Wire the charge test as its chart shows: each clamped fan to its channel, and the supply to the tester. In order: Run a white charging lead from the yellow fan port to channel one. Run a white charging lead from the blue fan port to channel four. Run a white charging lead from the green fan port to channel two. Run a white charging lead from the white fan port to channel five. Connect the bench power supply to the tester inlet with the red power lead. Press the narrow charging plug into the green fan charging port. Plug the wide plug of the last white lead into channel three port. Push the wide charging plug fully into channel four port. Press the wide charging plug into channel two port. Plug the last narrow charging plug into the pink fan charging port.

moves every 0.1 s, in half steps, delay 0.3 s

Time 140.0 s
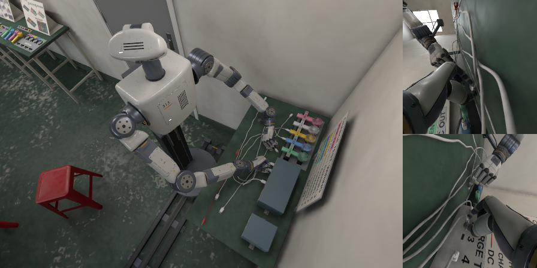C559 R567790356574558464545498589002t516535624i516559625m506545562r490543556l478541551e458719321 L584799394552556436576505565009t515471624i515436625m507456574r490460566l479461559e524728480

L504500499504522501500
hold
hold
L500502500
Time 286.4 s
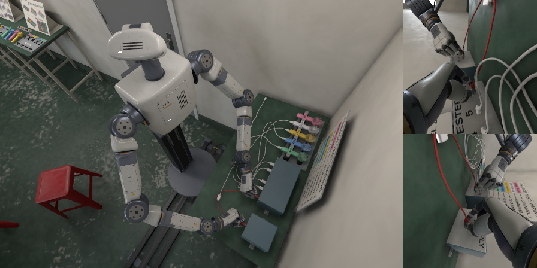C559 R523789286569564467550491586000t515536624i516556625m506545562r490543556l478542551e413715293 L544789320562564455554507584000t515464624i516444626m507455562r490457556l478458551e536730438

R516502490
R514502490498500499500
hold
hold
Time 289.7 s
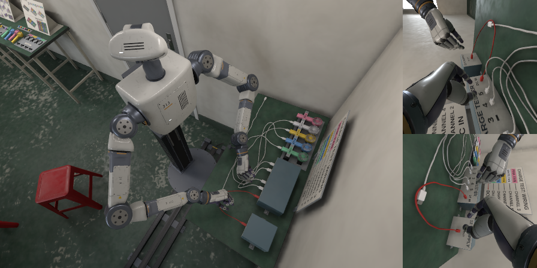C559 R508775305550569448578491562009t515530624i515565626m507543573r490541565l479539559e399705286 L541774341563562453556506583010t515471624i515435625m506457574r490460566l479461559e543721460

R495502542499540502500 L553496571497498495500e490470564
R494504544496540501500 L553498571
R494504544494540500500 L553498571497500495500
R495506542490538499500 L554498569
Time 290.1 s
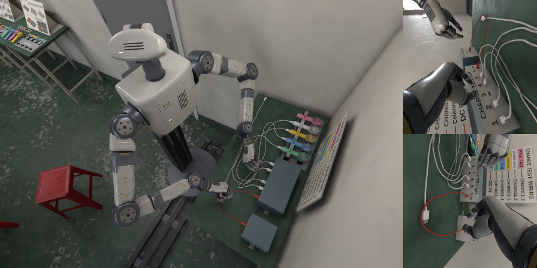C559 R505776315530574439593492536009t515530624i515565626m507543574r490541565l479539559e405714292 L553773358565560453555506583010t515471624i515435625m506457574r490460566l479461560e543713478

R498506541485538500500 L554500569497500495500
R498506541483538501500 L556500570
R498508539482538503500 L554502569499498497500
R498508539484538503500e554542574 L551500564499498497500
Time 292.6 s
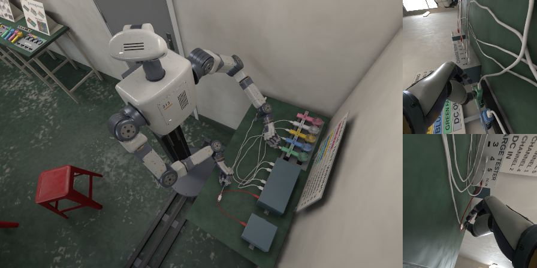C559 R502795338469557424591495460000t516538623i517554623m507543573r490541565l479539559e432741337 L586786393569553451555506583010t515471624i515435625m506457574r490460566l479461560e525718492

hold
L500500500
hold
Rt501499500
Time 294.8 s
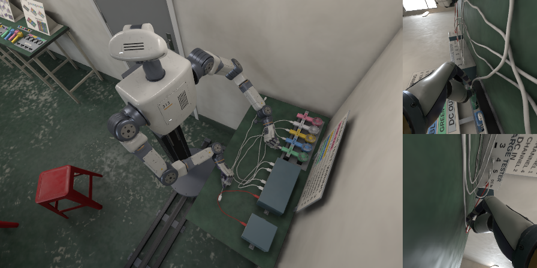C559 R503799337470557423592495461000t509548621i517551625m507544567r490541559l479540554e432741339 L587790392569553451555506583000t515464624i516443625m506456567r490460559l479460554e524721489

Rt510522489m500501498r500501499l500501499 L514498494m500499498r499499499
Ri504481487l500501499 L517500493
Rm500500498r499501499 L517500493
Lt503466482r500499499
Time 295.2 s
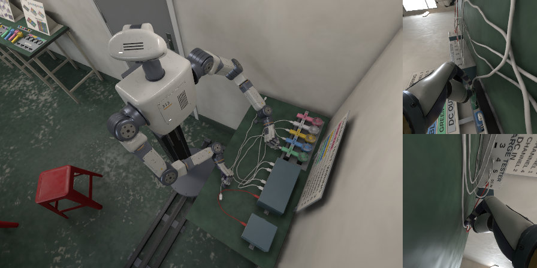C559 R503799337470557423592495461000t509554618i519537620m507545565r490541557l478541552e432741339 L587790392569553451555506583000t516463623i516443625m506456565r490459557l478459552e525721489

hold
Rr500501500
hold
hold
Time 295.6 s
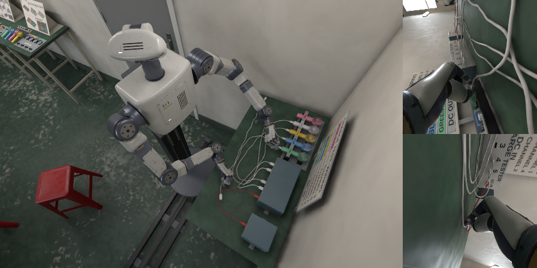C559 R503799338470557424592495461000t509554619i519537620m507546564r490542556l478542551e432741339 L588790392569553451555506583000t517463623i516442625m506455563r490458556l478459551e525721488

hold
hold
hold
hold
hold
Lt502467483i507536479
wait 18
Lt501467483i507536478
hold
hold
hold
hold
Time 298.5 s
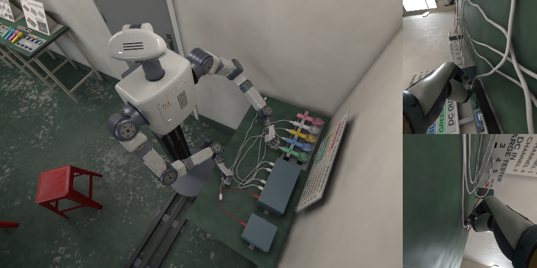C559 R503799338470557424592495461000t509554619i519537620m506546564r490543556l478542551e432741339 L588790392569553451555506583000t517463623i516442625m506455563r490458556l478459551e525721488

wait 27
Lt500467484i507537478
hold
hold
hold
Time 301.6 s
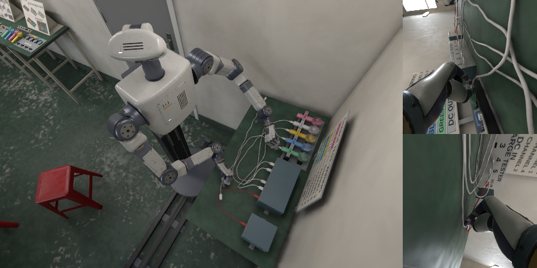C559 R503799337470557424592495461000t509555619i519537620m506546564r490543556l478542551e432741339 L588790392569553451555506583000t517463623i516442625m506455563r490458556l478459551e525721488

hold
hold
hold
hold
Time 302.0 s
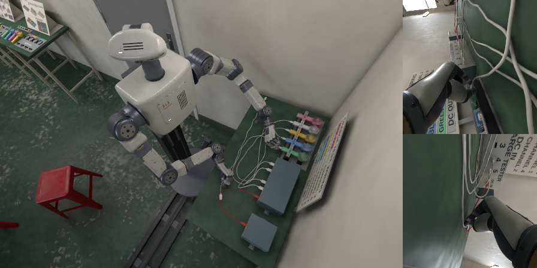C559 R503799337470557424592495461000t509555619i519537620m506546564r490543556l478542551e432741339 L588790392569553451555506583000t515464624i517443625m506455563r490458556l478459551e525721488

Lt502466483i507536478
hold
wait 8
Lt503466483
hold
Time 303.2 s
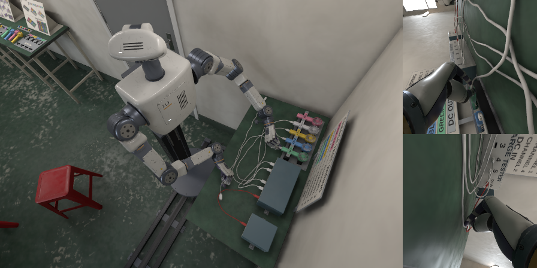C559 R503799337470557424592495461000t509555619i519537620m506546564r490543556l478542551e432741339 L588790392569553451555506583000t515464624i517443625m506455563r490458556l478459551e525721488

hold
hold
hold
hold
hold
hold
hold
hold
hold
hold
hold
hold
hold
Lt504466483
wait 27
Lt505466483
hold
hold
hold
hold
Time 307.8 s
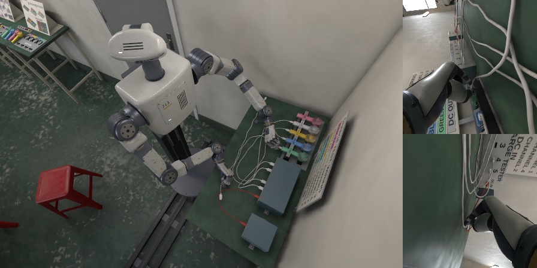C559 R503799337470557424592495461000t509555619i519537620m506546564r490543556l478542551e432741339 L588790392569553451555506583000t516464624i517443625m506455563r490458556l478459551e525721488

hold
hold
hold
hold
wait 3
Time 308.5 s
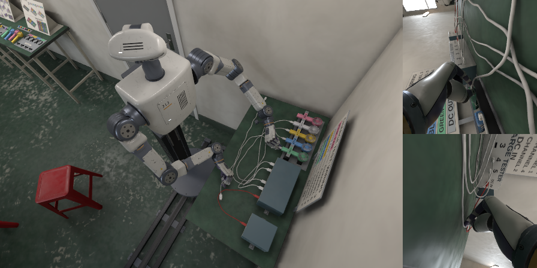C559 R503799337470557424592495461000t509555619i519536620m506546564r490543556l478542551e432741339 L588790392569553451555506583000t517464624i517443625m506455563r490458556l478459551e525721488

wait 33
Lt503466483
hold
hold
hold
hold
hold
hold
hold
hold
R495504503500498500500e499498496 L509500499t502473488i505528485
R491504508500496500500 L502500501500500500500t500491497i501510496
R488504511500492500500 L502500501t500501500i500499500
R487504515502490501500 Lt501503500i500497500
R485504514502490501500 Lt501504500i500495500
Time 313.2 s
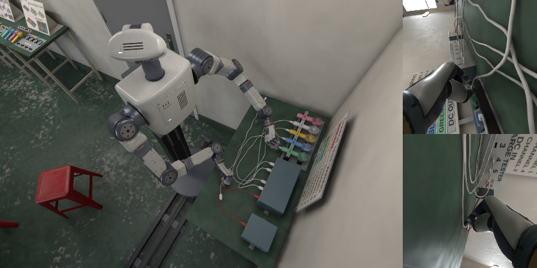C559 R502799338471557423592495461000t509555619i519536619m506546564r490543556l478542551e432741338 L587790392569553451555506583000t516464624i517443625m506455563r490458556l478459551e525721488

R485504514500492500500 L502498501t499509500i499491500m500502503r500500503l500500503
R485504514499492502500 L497488501i499491500m500501504r500501504l500501503
R487504515499492502500 L492474506t499505500i499495500m500501508r500500505l501502506
R488502513502490501500 L479458512r500500504
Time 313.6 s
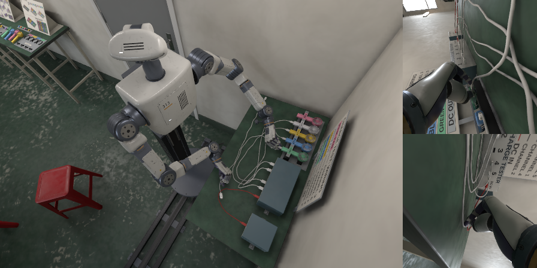C559 R500799340476557422594495467000t509555619i519536619m506546564r490543556l478542551e429742336 L588790392569553451555506583006t517468624i516438625m506455563r490458556l478459551e525721489

R488502513502490501500 L464450522i500501500m500500502r500500503l500500503
R488502513500490500500 L442448530500494500500m500500502r500500502l500500502
R489502513500492500500i504482488 L428452536502488501500m500500502r500500502l500500502
R489502513500492500500 L427460534502476501500
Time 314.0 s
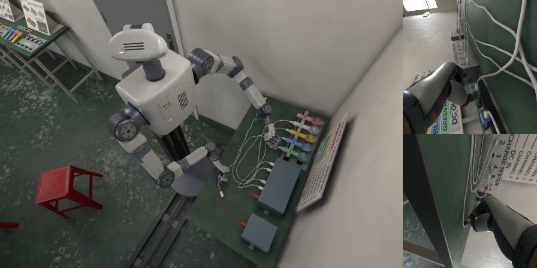C559 R499799342480557420596495472000t509555619i519536619m506546564r490543556l478542551e427742335 L586785393569553451555506583015t516475624i515431625m506457571r490458562l479460557e526717492

R492502512500490500500 L435466526503468503500m500500502r500501501
R492502512500490500500 L447474517503462503500r500501501
R492502512500490500500i505480486 L454476513503462503500
R492502512500490500500 L457480512503462503500m500499501r500501501
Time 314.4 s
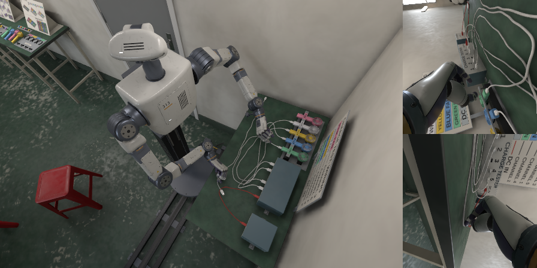C559 R497799344485557419597495478000t509555619i519537620m506546564r490543556l478542551e425742334 L573775400572554457548505588015t516475624i515432625m506457572r490458564l478460559e519709505

R492502512502492501500 L459480510501462503500
R492502512502492501500i504482487 L460482508501460503500e443532495
R492502512500490500500i504482487 L462482509503462503500e445534489
R492502512500490500500 L464482508503462505500e441538481
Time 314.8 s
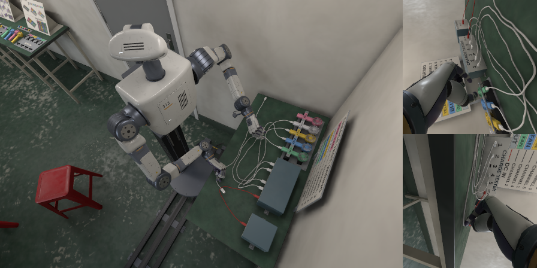C559 R496799346490557418599495485000t509555619i519537620m506546564r490543556l478542551e423742333 L563770404579557479523504597015t516475624i515432625m507457574r490459565l478460559e508710509

R495502511500490500500 L466484508503462505500e432544475
R492502512500492500500 L466482508501462504500e429546467
R492502512500492500500 L466484508501462504500e427546460
R492502512501490503500 L467484506501462504500e425544453
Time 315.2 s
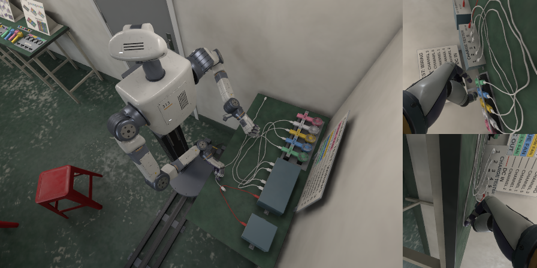C559 R495799348495557418599495491000t509555618i519536619m506546564r490543556l478542551e421742331 L556767407580559501496502600015t516475624i515432625m507456574r490460566l478460559e496717507

R492502512501490503500 L469486505501462504500e426542448
R492502512500490500500 L471490506501464504500e433536447
R492502512500492500500 L475494505501468503500
R492502512500492500500 L480500504501474503500
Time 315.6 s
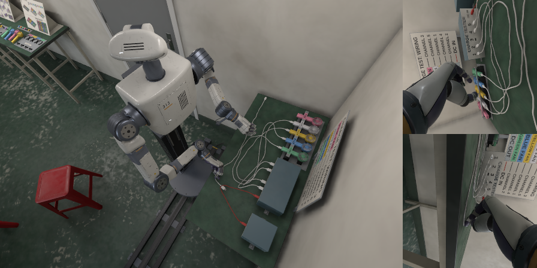C559 R494799350501557418600496498000t509555618i519536619m506546564r490543556l478542551e420741330 L548763409574562525467501594015t516475624i515432625m507456574r490460566l478460559e478728497

R491502514502492501500 L489506503499480502500
R492502512502492501500e500496492 L496516499499486502500
R495502511500492500500 L503522497
L505518497
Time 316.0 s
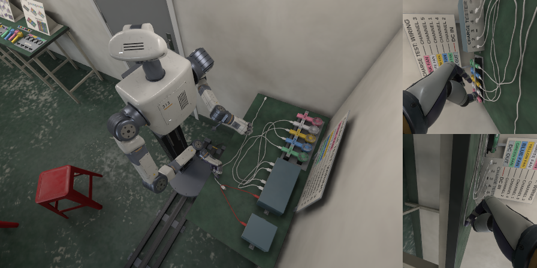C559 R493799351505557418600495503000t509555618i519536620m506546564r490543556l478542551e419741329 L543762411566564539449500586015t516475624i515432625m507456574r490460566l478460559e470732490

hold
R496502507
L500500500
hold
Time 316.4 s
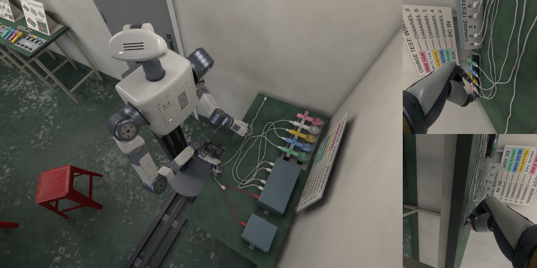C559 R493799352509557418600495508000t509555618i519536620m506546564r490543556l478542551e419740327 L543766410563564543444500583015t516475624i515432625m507456574r490460566l478460559e467734486

hold
hold
hold
hold
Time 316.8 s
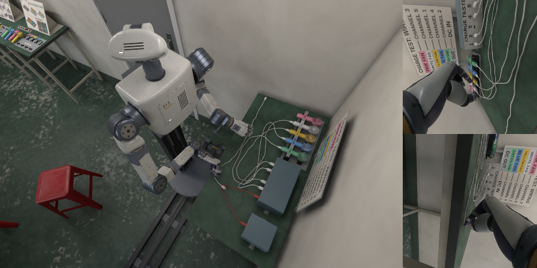C559 R492799353509557418600495508000t509555618i519536620m506546564r490543556l478542551e419740327 L543766410563564543444500583015t516475624i515432625m507456574r490460566l478460559e467734486

hold
hold
hold
hold
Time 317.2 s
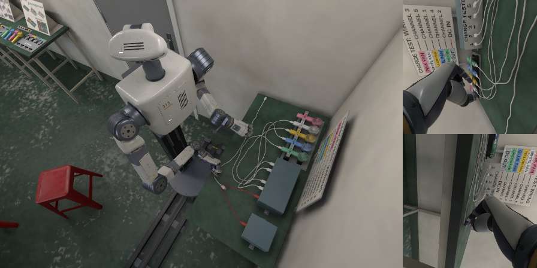C559 R492799353509557418600495508000t509555618i519537620m506546564r490543556l478542551e419740327 L543766410563564543444500583015t516475624i515432625m507456574r490460566l478460559e467734486

hold
hold
hold
hold
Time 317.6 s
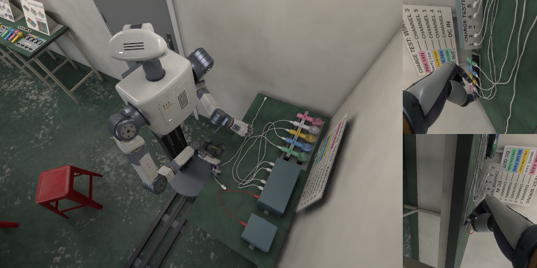C559 R492799353509557418600495508000t509555618i519536620m506546564r490543556l478542551e419740327 L543766410563564543444500583015t516475624i515432625m507456574r490460566l478460559e467734486

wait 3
R500500500t509515492i503486490m500499500l500500501
R503496497t508499500i500502500m500498503r500500503
R506484495499500502500t506481505i497521505m500497508r500496506l501498504
R506472494t505475506i496528507m500499506r500496507l501497507
R508458482500496500500t505477505i496527506m500500503r500498506l501498506
R511450466503490499500m500500504r500500504
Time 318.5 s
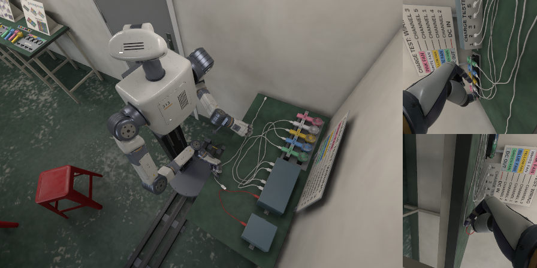C559 R493799352509557418600495508000t509553619i519537619m506545565r490543558l478542552e419740327 L543766410563564543444500583015t516475624i515432625m507456574r490460566l478460559e467734486

R517448440504482499500t503493501l500500502e488458419
R521454419506474502500e482440398
R524458403506470502500e471424390
R524464396508468502500e465416397
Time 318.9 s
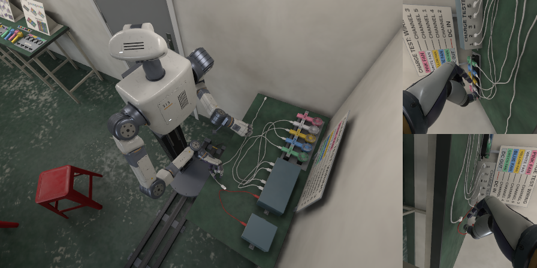C559 R495790348513558419599495513009t514530624i516564625m507544572r490540565l479539558e418738321 L543766410563564543444500583015t516475624i515432625m507456574r490460566l478460559e467734486

R524470405508470500500e466416414
R524476415506474500500e471426432
R526484431506478502500
R526492445504484501500
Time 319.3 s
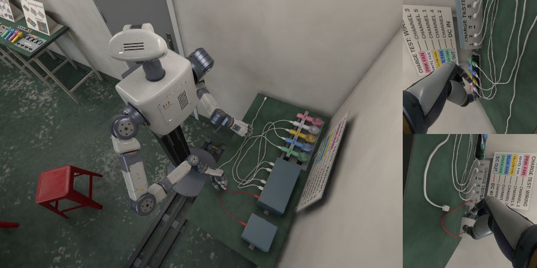C559 R500782329528562426594496533011t515528624i515565625m507544574r490540566l478539559e413723301 L543766410563564543444500583015t516475624i515432625m507456574r490460566l478460559e467734486

R525500462502490501500
R522508476
hold
R505504497
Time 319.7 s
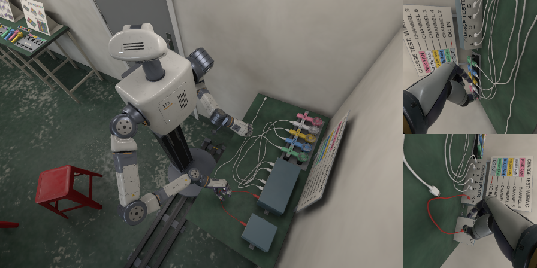C559 R506779316538564433589495545011t515528624i516565625m507544574r490540566l478539559e409711290 L543766410563564543444500583015t516475624i515432625m507456574r490460566l478460559e467734486

hold
hold
hold
hold
R496504511500496500500
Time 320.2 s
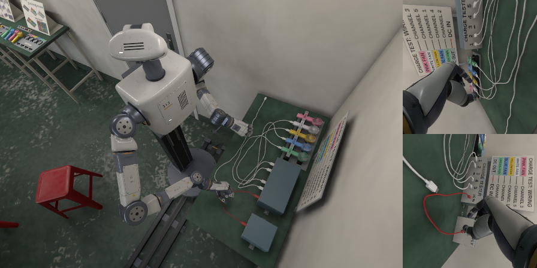C559 R508780314538564433589495546011t515528624i516565625m507544574r490540566l478539559e410711290 L543766410563564543444500583015t516475624i515432625m507456574r490460566l478460559e467734486

R490510526498490499500
R482518545496484499500e494510506
R475524559495478496500e492516512
R471532573495474494500e489522515
R467538578494472494500e487526521
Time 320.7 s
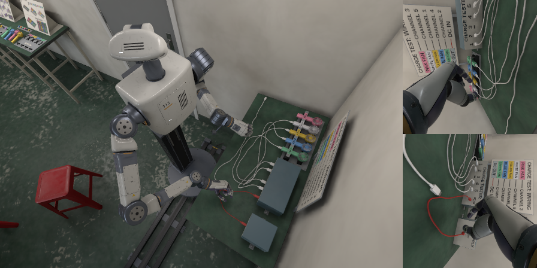C559 R507782317541563435586495550011t515528624i515565625m507544574r490540566l478539559e410711290 L543766410563564543444500583015t516475624i515432625m507456574r490460566l478460559e467734486

R469542572495472496500e491528522
R475544559495476496500e495526522
R486546539497486497500
R493544521499492497500
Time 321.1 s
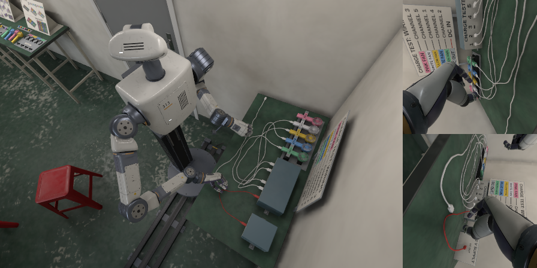C559 R501788332555559441576495565011t515528624i515565625m507544574r490540566l478539559e408715293 L543766410563564543444500583015t516475624i515432625m507456574r490460566l478460559e467734486

R498536506
R500524500
R504512495
R507504490
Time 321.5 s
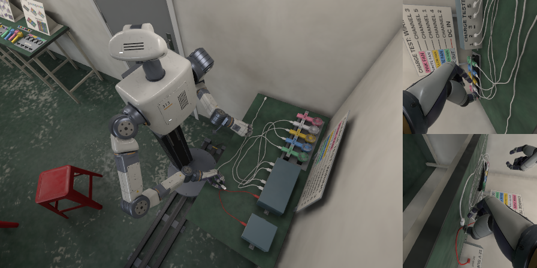C559 R499798339561557445569495572011t515528624i515565625m507544574r490540566l478539559e407721298 L543766410563564543444500583015t516475624i515432625m507456574r490460566l478460559e467734486

R507500490t501499500
hold
L500500500
Rt501499501
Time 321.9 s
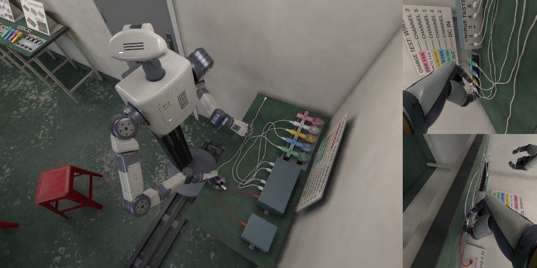C559 R500799338561557445569495572011t514529624i515565625m507544574r490540566l478539559e408722299 L543766410563564543444500583015t516475624i515432625m507456574r490460566l478460559e467734486

hold
Rt501504500i500497500
R499502497t501505500
R501504498t501506500i500497501
Rt501505500i500496500
Rt501505500i500495500
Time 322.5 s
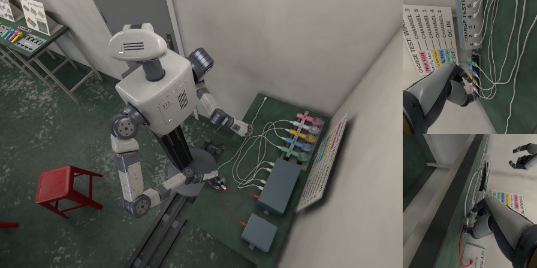C559 R500799338561557445569495572009t515529624i516564625m507544574r490540566l478539559e408722299 L543766410563564543444500583015t516475624i515432625m507456574r490460566l478460559e467734486

Rt501506500
Rt503511497i502491497m500500499l501500499
Rt504521492i503481492m500500497r500500497l501500497
Rt505528488i505474488
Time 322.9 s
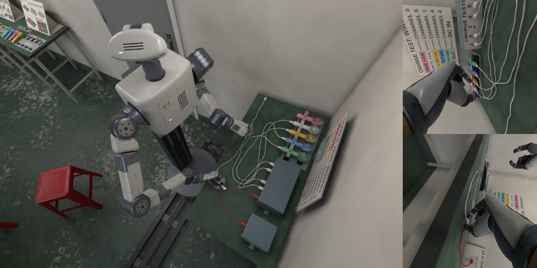C559 R500799337561557445569495572005t513532625i515561626m507544574r490540566l478539559e408722299 L543766410563564543444500583015t516475624i515432625m507456574r490460566l478460559e467734486

R499498502t505527488m500500497r500500497
R499488502t505528488i505474488m500500497r500500497l501501498
R500472500t504524490i504477490m500500497l501501498
R504450501t503516495i503484495m500500497r500500497l500501498e500476479
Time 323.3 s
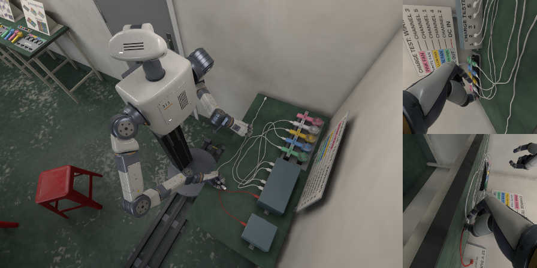C559 R500799337561557445569495572002t513534624i516559625m507544572r490540563l479539557e408722299 L543766410563564543444500583015t516475624i515432625m507456574r490460566l478460559e467734486

R511434505500498500500t503512496i500487496m500500497r500501497l500500498e506470475
R535430522500494500500m500500497l500500498e528474477
R559438538500488500500t505512496m500500497r500501498l500501498e552482487
R583452551500484500500m500500497r500501498l500501498e578490499
